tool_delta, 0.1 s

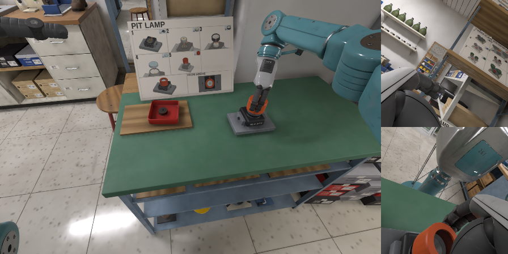R 224 350 435, 0 100 0, -41 0 -91, 53, tips 15 11 124, 21 79 125, 4 79 125. L -202 51 268, 75 7 66, 61 31 -73, 96, tips 15 12 123, 21 -106 124, 4 -106 125. Base. Camera 453, 0 73 68, 100 0 0

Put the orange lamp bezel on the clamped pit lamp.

R500500511500500500485t501518498i500487498m500496499 B500500500
